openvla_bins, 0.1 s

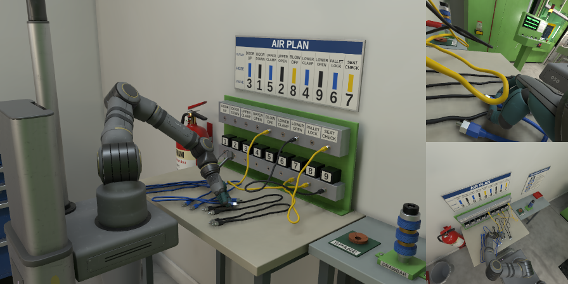R 55 205 1322, 50 85 19, -11 28 -95, 3, tips 15 27 92, 15 47 92, 5 38 53. Base. Camera 1426, 0 -96 -28

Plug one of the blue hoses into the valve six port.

118 123 128 128 128 128 0 128 126 131 128 130 131 128 129 127 128 128 128
